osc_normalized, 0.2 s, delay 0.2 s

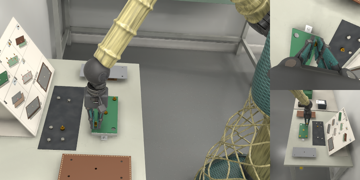R 816 -208 58, 1 0 -100, 91 -40 1, 11. Base. Camera 1141 586 918, -40 -66 -63, -89 45 9

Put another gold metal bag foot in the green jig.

[-0.003, 0.002, -0.036, 0.000, 0.000, 0.000, 1.00, 0.000, 0.000, 0.000]
